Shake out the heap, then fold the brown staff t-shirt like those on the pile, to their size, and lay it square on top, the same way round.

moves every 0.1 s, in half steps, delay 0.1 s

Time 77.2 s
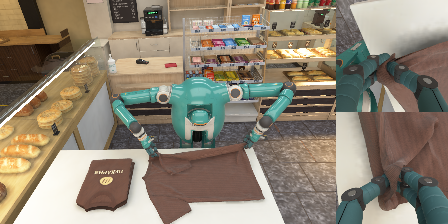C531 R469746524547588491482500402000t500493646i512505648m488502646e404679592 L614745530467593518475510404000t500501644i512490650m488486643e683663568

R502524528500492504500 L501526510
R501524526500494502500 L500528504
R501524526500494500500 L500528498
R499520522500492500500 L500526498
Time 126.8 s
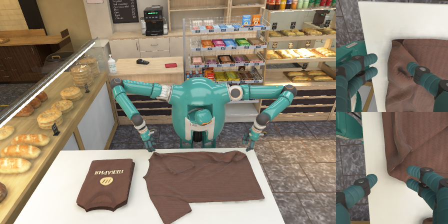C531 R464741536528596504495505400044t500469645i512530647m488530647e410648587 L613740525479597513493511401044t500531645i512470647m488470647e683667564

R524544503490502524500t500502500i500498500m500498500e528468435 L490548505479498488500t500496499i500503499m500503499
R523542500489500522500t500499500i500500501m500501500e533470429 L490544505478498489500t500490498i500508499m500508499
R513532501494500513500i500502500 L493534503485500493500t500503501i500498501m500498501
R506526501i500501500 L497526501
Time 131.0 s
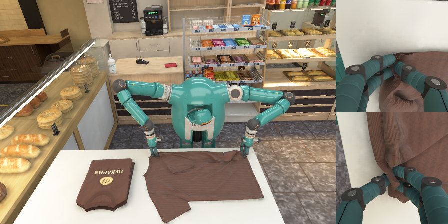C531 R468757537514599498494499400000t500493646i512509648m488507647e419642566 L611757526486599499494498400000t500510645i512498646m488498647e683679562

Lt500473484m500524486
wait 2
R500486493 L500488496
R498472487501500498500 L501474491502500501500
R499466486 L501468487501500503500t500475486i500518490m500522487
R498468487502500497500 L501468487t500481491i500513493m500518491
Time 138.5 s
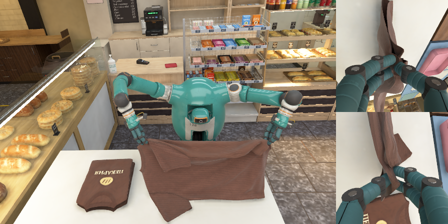C531 R461672474540588473489475404000t500493646i512509648m488507647e429629564 L612672463457587477500475403000t500511645i512497646m488497648e666662533

R502414502 L500414502t500484493i500510495m500515492
R498486500502500500500 L500486502502500500500t500485494m500514493
R500558498 L500558498t500486494i500509496m500513493
R500602498 L500600498t500487494i500508496
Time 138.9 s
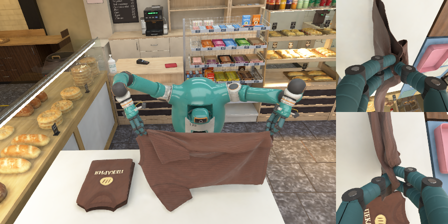C531 R461666474540588473489475404000t500493646i512509648m488507647e429629563 L612666463457587477500475403000t500510645i512497646m488497648e664659531

R498578500 L500578500
R498516502 L500514502t500484492i500511494m500515492
R500442502 L500440502t500482491i500513494m500517491
R500398502 L500398500t500487494i500509496m500513493
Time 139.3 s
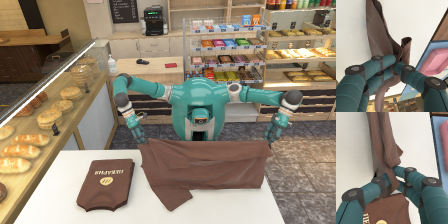C531 R461671474540588473489475404000t500493646i512509648m488507647e428631564 L612671463457587477500475403000t500510645i512497646m488497648e666661532

R502422500 L500424500
R502484500 L500484500
R500558498 L500558498
R498600498 L500600500
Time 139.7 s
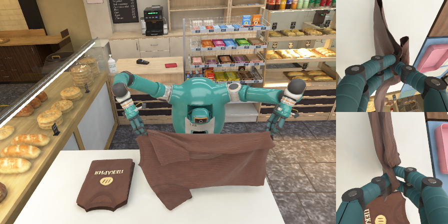C531 R461666474540588473489475404000t500493646i512509648m488507647e429629563 L612666463457587477500475403000t500510645i512497646m488497648e664659531

R498576500 L502578502
R500524502 L502524502t500484492i500511494m500515492
R500500502 Lt500482491i500513494m500517491
L500500500t500487494i500509496m500513493
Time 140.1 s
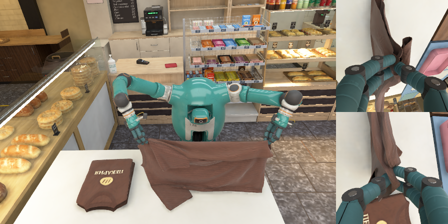C531 R461676474540588473489475404000t500493646i512509648m488507647e427632564 L612676463457587477500475403000t500510645i512497646m488497648e667663534

hold
hold
hold
hold
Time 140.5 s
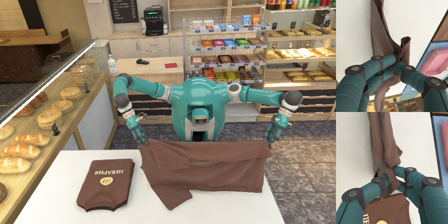C531 R461676474540588473489475404000t500493646i512509648m488507647e427632564 L612676463457587477500475403000t500510645i512497646m488497648e667663534

hold
hold
hold
hold
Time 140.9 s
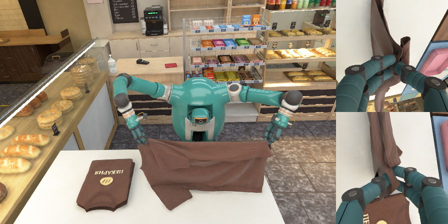C531 R461676474540588473489475404000t500493646i512509648m488507647e427632564 L612676463457587477500475403000t500510645i512497646m488497648e667663534

hold
hold
hold
hold
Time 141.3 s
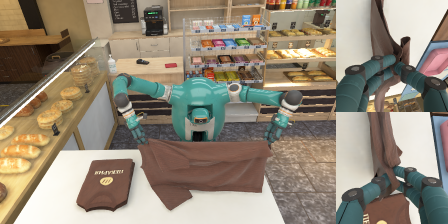C531 R461676474540588473489475404000t500493646i512509648m488507647e427632564 L612676463457587477500475403000t500510645i512497646m488497648e667663534

hold
hold
hold
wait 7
Re492514498
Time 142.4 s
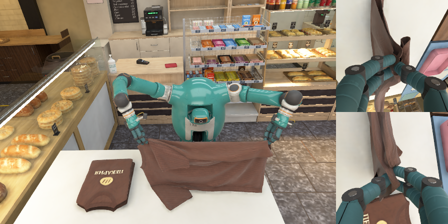C531 R461676474540588473489475404000t500493646i512509648m488507647e427632564 L612676463457587477500475403000t500510645i512497646m488497648e667663534

Re486526495
hold
Re490520497
Re490524493
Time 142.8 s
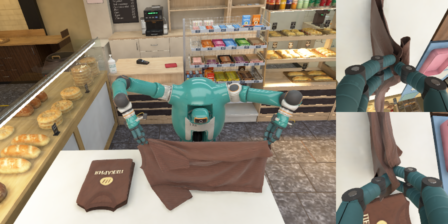C531 R461676474540588473489475404000t500493646i512509648m488507647e424636563 L612676463457587477500475403000t500510645i512497646m488497648e667663534

Re490524495
hold
Re496512496
hold
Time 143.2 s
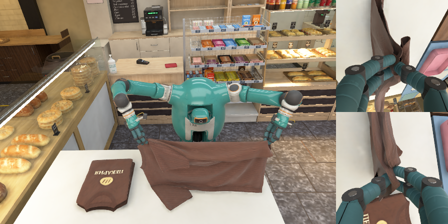C531 R461676474540588473489475404000t500493646i512509648m488507647e423640562 L612676463457587477500475403000t500510645i512497646m488497648e667664534

hold
hold
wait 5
R498490502488504501500 L500490502486498501500
R498482506476506503500e479492547 L500482506474494499500
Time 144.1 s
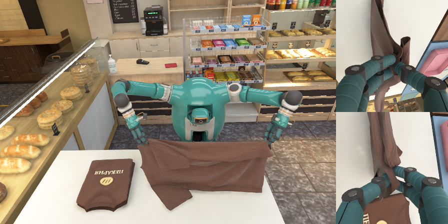C531 R461676474539587469488472405000t500493646i512509648m488507647e422640564 L612676463457586474501471404000t500510645i512497646m488497648e668663535

R497478510470506504500e477490555 L501478510470492500500
R498478508468506504500e477496553 L498478508470494500500
R498480504470506504500e479502549 L498480506470494500500
R498482504470506504500e478506543 L498482504470494500500
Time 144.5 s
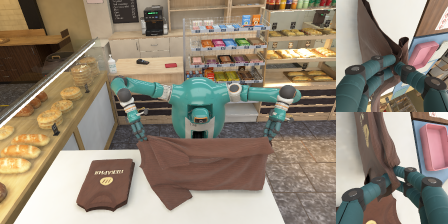C531 R460671475535579449485451414000t500493646i512509648m488507647e417639575 L612671464459578453506451413000t500510645i512497646m488497648e674662545

R498478506470508502500 L500476506468494500500
R498480508470508502500 L498480508470494500500
R498478506470506504500 L498478508470492502500
R496480506470506504500 L498478506470494502500
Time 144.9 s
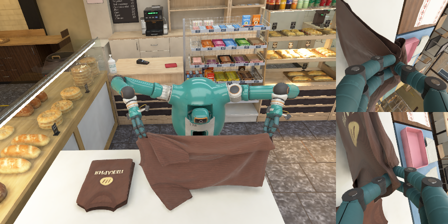C531 R460666476530565431482432429000t500494646i512509648m488507647e413642584 L612666465462565434510432427000t500511645i512497646m488497648e679659555

R498482506470508504500 L498480506470494500500
R498480506470508504500 L498480506470494500500
R498482504470506504500 L498480506470494500500
R498482504472506504500 L498482506472494500500m500513494
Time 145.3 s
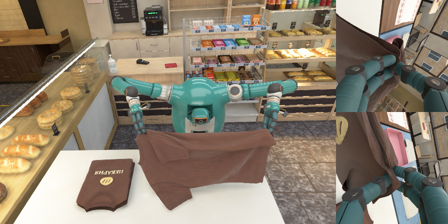C531 R460662477524549416481418447000t500494646i512509648m488507647e410646591 L611662466466548419513418445000t500511645i512497646m488497648e681654566

R500488504482504503500 L498488504482496499500
hold
R500500498500500500500
hold
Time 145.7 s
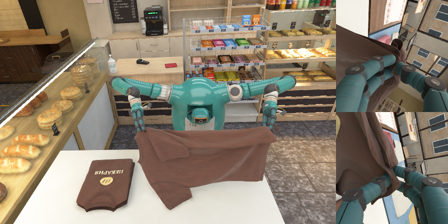C531 R460660477522542412480414454000t500494646i512509648m488506647e410647593 L611660466468542415514413452000t500511645i512497646m488497648e681651569

L500500500
hold
hold
hold
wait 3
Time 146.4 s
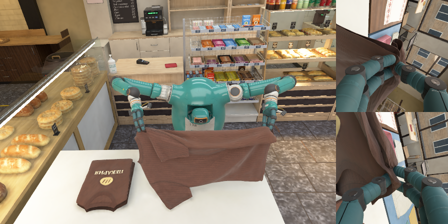C531 R459660477522542412480414453000t500494646i512509648m488506647e410647593 L611660466468542415514414452000t500511645i512497646m488497648e681651569

hold
hold
hold
Re494506498
hold
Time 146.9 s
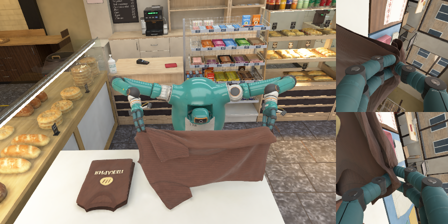C531 R459660477522542412480414453000t500494646i512509648m488506647e410647592 L611660466468542415514414452000t500511645i512497646m488497648e681651569

R500500500
Re494504498
hold
R502500500e494508496
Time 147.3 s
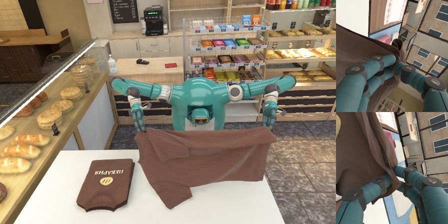C531 R460660477522542412481414453000t500494646i512509648m488506647e409649592 L611660466468542415514414452000t500511645i512497646m488497648e681651569

Re492510494
hold
Re492510494
Re491520490
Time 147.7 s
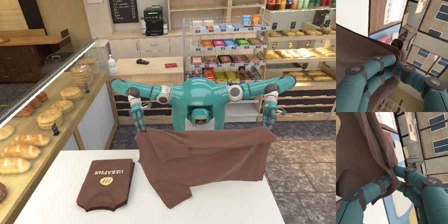C531 R459660477522542412480414453000t500494646i512509648m488506647e408651591 L611660466468542415514414452000t500511645i512497646m488497648e681651569

Re491526484
Re491536478
Re489548477
R500502500e488558469
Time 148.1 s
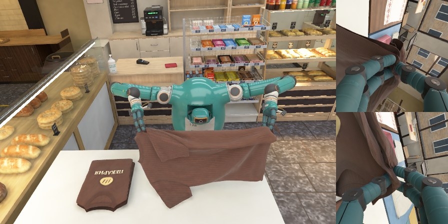C531 R459660477522542412480414454000t500494646i512509648m488506647e406658587 L611660466468542415514414452000t500511645i512497646m488497648e681651569

Re492568464
R502500500e496574458
R502498500500500500500e501570456
Re507570452
